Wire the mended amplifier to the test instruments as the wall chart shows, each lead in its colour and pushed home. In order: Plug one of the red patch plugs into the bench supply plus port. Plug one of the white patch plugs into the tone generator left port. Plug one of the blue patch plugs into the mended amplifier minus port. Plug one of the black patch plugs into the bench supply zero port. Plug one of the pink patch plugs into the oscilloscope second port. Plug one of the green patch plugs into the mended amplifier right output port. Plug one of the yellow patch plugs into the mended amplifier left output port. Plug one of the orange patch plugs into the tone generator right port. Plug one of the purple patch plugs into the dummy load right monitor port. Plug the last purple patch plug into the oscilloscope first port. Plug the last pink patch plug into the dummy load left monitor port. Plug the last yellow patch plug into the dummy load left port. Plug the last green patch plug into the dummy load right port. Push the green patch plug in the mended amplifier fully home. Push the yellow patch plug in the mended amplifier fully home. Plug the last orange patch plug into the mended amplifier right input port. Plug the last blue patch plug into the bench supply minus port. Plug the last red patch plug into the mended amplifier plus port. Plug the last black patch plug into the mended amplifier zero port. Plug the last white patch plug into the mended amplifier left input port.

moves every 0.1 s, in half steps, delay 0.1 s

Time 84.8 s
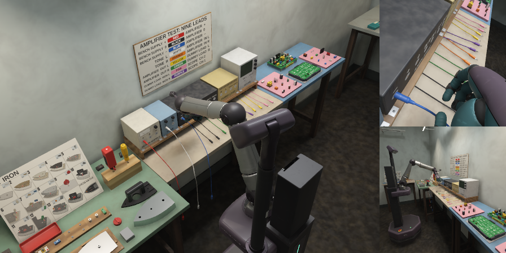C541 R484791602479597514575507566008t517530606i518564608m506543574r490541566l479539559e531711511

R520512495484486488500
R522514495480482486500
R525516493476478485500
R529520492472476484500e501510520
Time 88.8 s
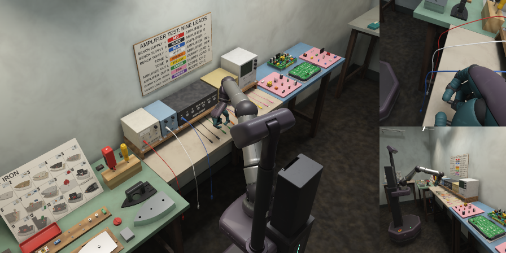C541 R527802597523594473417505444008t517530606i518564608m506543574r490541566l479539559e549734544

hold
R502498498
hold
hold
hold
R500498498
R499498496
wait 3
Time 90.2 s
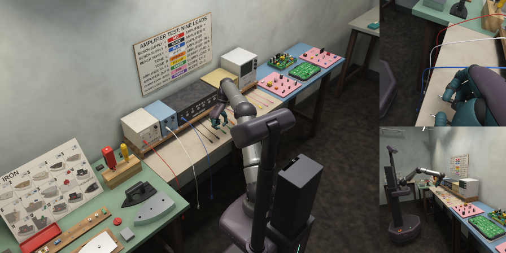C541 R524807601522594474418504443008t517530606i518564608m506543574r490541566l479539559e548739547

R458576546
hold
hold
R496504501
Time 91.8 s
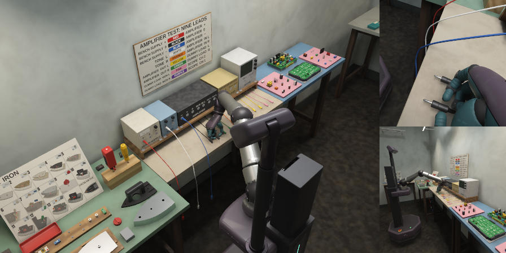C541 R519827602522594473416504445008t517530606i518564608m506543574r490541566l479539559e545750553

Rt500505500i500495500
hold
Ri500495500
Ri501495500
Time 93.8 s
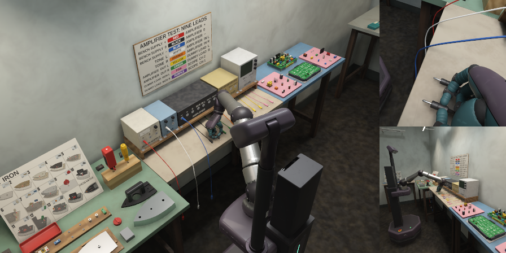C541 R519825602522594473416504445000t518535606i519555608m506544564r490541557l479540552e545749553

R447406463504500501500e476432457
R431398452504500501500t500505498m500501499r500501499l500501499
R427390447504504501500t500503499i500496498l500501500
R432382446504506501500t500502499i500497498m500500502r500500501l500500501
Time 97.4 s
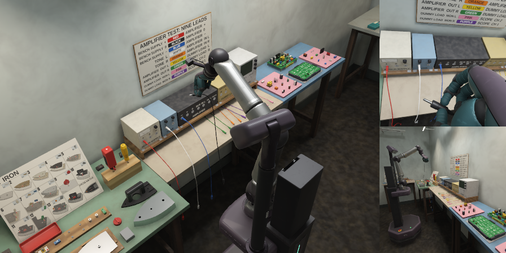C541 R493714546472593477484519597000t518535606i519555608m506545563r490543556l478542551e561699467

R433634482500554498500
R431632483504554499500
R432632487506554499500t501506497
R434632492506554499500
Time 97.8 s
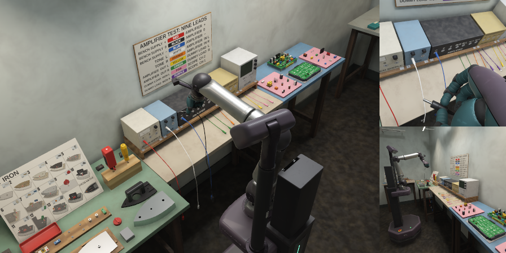C541 R482736544468594486513519597000t517535606i519555608m506545563r490543556l478542551e562699464

R440630502508554501500
R445630513508552501500t501504498i501496497
R453626524510552501500t500502499i500497498m500500501
R456624536512550500500m500500502r500499502l501499501
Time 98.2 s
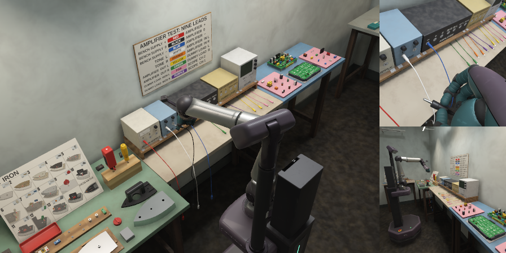C541 R472756545466594499540516590000t518535606i519555608m506545563r490543556l478542551e558699472

R461620543512546502500m500499503l501499502
R462618549514542502500r500499502
R463612555514536502500
R463606559514530502500
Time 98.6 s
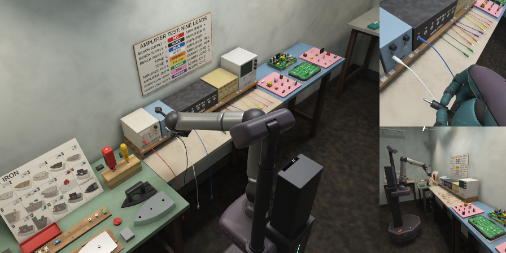C541 R466775552467593514561510579000t517535606i519555608m506544566r490542559l479541553e547700485

R460598564512524502500
R456592566509520505500
R449580561505518505500
R440568548499514510500
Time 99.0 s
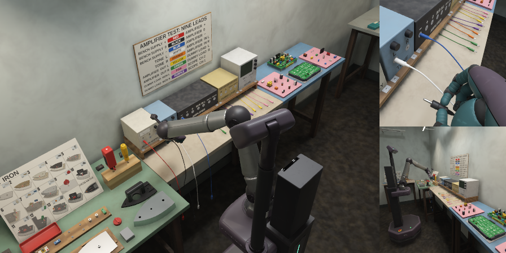C541 R458792564468592524572507569000t517535606i519555608m506544566r490542559l479541553e530707501

R429552525492510513500t500503498i501496498
R419536500486506520500t500504498
R427522485484504520500m500501499r500501499l500500499
R452510484t501505498i501495497m500501498r500501498
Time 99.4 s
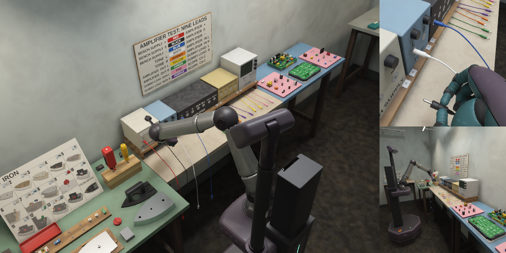C541 R447799566463591521574515565000t517535606i519555608m506544566r490542559l479541553e523712506

Rt501504499m500501498l500501498
Rt500502499i500497498l500501500
Rm500499501r500499501l501500501
Rm500499502
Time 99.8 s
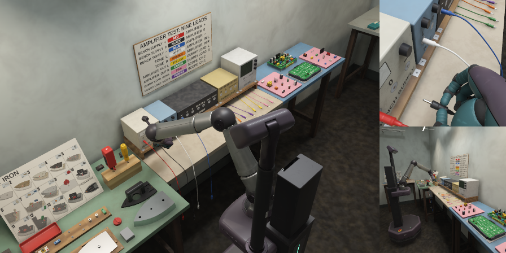C541 R442800564459589518574520564000t517535606i519555608m506545564r490543557l478542552e521714508

Rr500499502l501499501
hold
hold
R504498501
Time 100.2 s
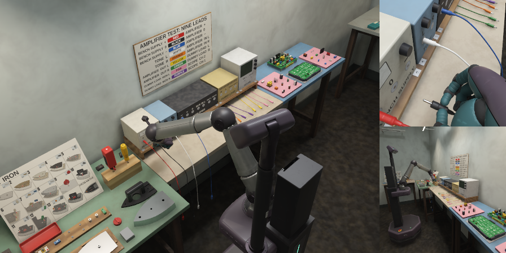C541 R442800564459589518574521564000t517535606i519555608m506544566r490541559l479541553e521714508

hold
hold
R490500517493502495500
R478500533484504488500t501503499i501496498
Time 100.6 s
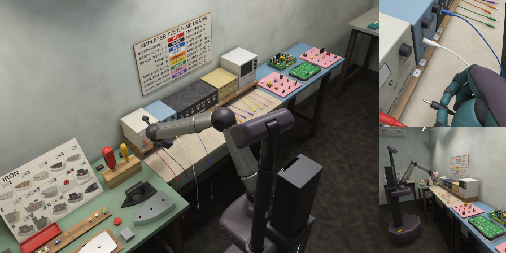C541 R442800565459589518574521564000t517535606i519555608m506544566r490541559l479541553e521714508

R466500549478504483500r499501499
R464502549477504481500t501504499
R474500536482504486500t500504499m500501499l500501499
Rr500500499
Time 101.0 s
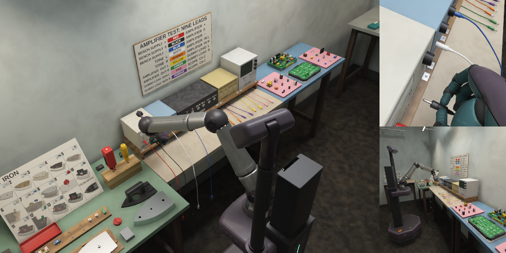C541 R437801572469595508577520560000t518535606i519555608m506544566r490542558l479541553e512723515

Rt500505498i501494497m500501498r500501498
Rt500504498i500496497l500500499
R502498502
hold
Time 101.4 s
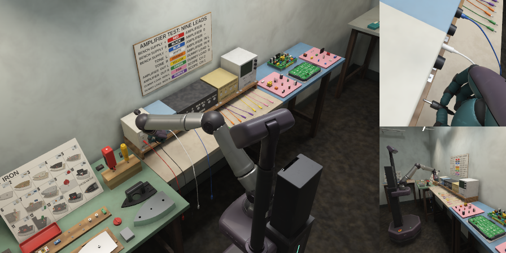C541 R436801573470595507578521559000t517535606i519556608m506545564r490543557l478541552e511725516

Rm500499501
R500498502
R497498504
R491496509
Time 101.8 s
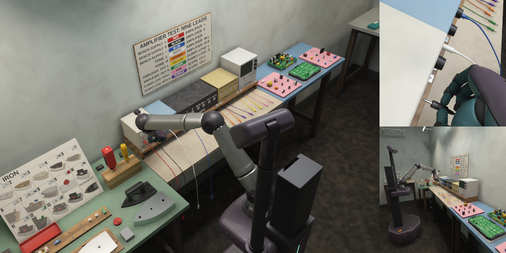C541 R436801573470595507578521559000t517535606i519556608m506544564r490543557l478541551e511725517

R491494511
R493494511
R497496508
hold
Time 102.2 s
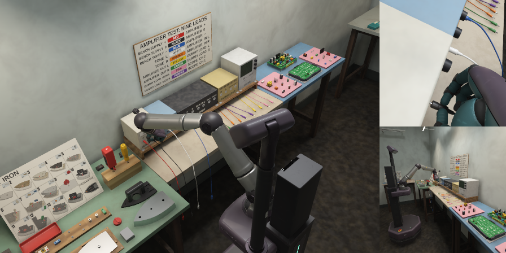C541 R435800574470595507578521559000t517535606i519556608m506544565r490543557l478541551e509726517

hold
Ri501494497
Rt501505498m500501499
Rt502506497i502493496
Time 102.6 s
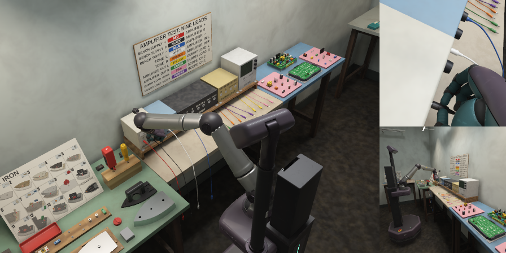C541 R434800575470595507578521559000t516535606i519556608m506544564r490543557l478541551e509727517

Rt502507497i502492496
R507496495500498500500t502508496i501491495m500500499r500500499e509496505
R512494486500496500500i501491495
R516492484
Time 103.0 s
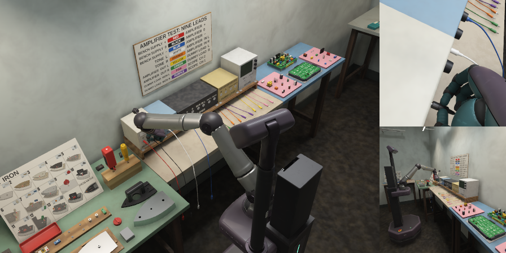C541 R434800574470595507578520560000t517535606i519555608m506545563r490543556l478541551e509727517

Rt502507497i502493495l500501499
Rt501504499i500496497
hold
Rm500500501r500500501l501499501
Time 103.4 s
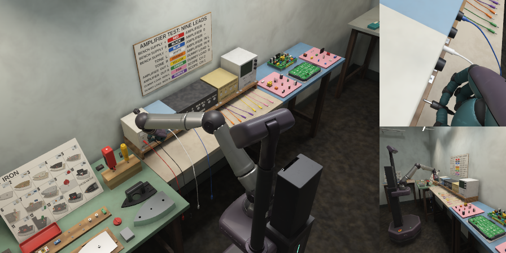C541 R436799573470595506577520560000t518535606i520555608m506545563r490543556l478542551e511725517

hold
hold
R498500502
R493500507
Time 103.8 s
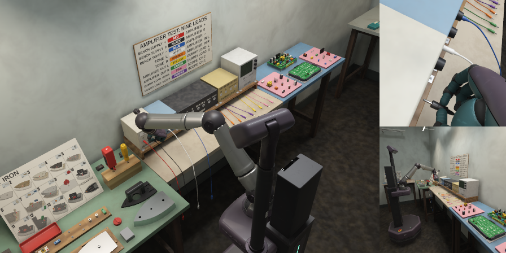C541 R436799573470595506577520560000t518535606i519555608m506545564r490543557l478541552e511725517

R491498509
R491496511
hold
Rt501504498
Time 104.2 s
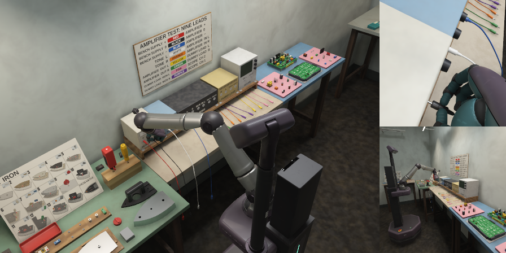C541 R435799574470595506577520560000t517535606i519555608m506545564r490543557l478541552e510726518

R501496504t501505498i501495497
Rt501506497i501494496r500500499
Rt502507497i501493496m500500499
Rt502508496i501492495
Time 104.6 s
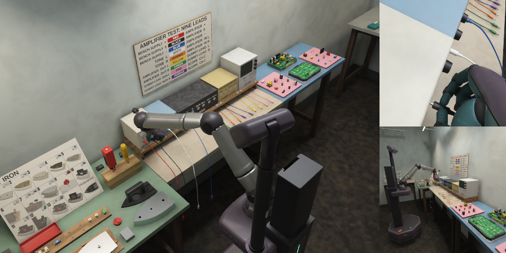C541 R434799574470595506577520560000t517535606i519555608m506545564r490543557l478541552e510726518

Ri501491495l500501499
R506502499
R515508490498500498500t502507496i502493495
R520512485t501505498i501495497
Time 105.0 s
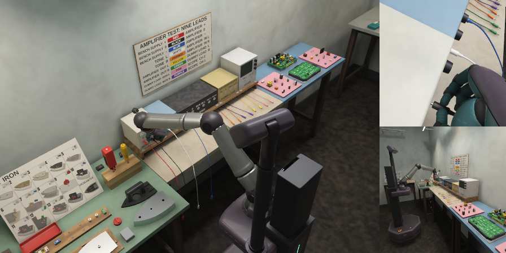C541 R434799574470595506577520560000t518535606i519555608m506545563r490543556l478542551e510726518

R519508488t501504498i501496497
Rm500500501l501499501
Rr500500501
hold
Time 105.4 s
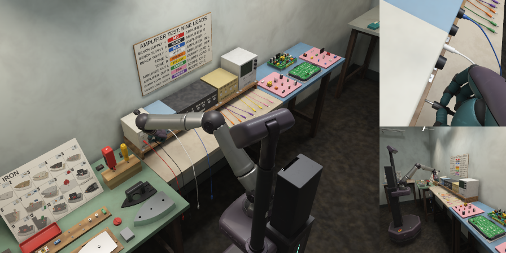C541 R437801573471595505577520560000t518535606i519555608m506545563r490543556l478541551e511725517

hold
hold
R497500504
R491500507
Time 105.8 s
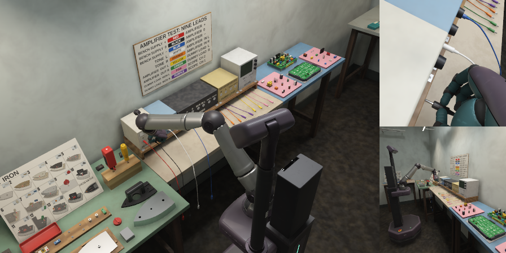C541 R437801572471595505577520560000t518535606i519555608m506545564r490543557l478541552e511725517

R489500509
R491498509
R493496511
R495496511
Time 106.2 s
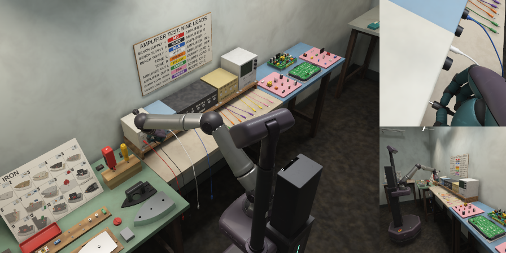C541 R435801574471596505577520560000t518535606i519555608m506545564r490543557l478541552e509726518

hold
hold
Rt501505498i501495497
Rt501506497i501494496r500500499
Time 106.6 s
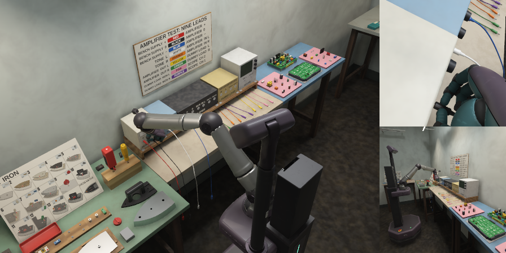C541 R434801575471596505577520560000t518535606i519555608m506545564r490543557l478541552e509727518

Rt501507497i501493496m500500499
Ri501492496l500501499
Rt502509496i502491495
R507494495502498504500
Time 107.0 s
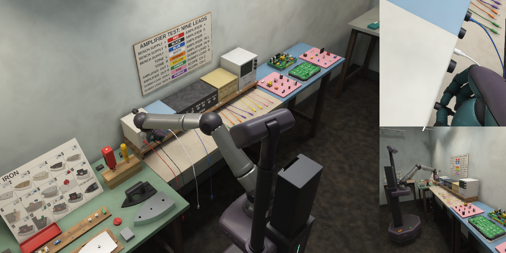C541 R434801575471596505577520560000t517535606i519555608m506545563r490543556l478542551e509727518

R513494488505496505500
R515492488t501508496
Rt500506497i500494496
R507496495t500503498i500496497
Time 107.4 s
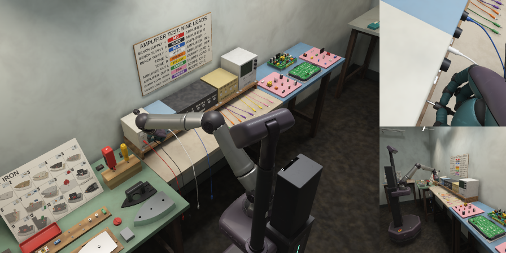C541 R435800573469595507576521562000t518536606i519555608m506545563r490543556l478542551e511724517

Rm500500501l500500501
Ri501496498r500500501
Rl501499501
hold
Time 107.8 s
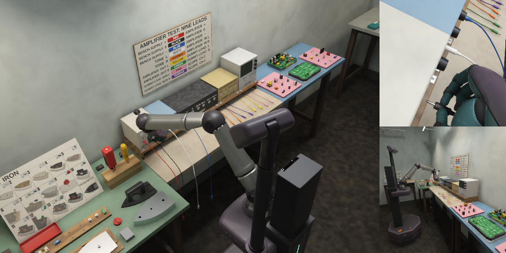C541 R436800573469595507576521562000t518535606i519555608m506545564r490543557l478542552e512724517

R500498502
R495498507
R491498511
R490498513
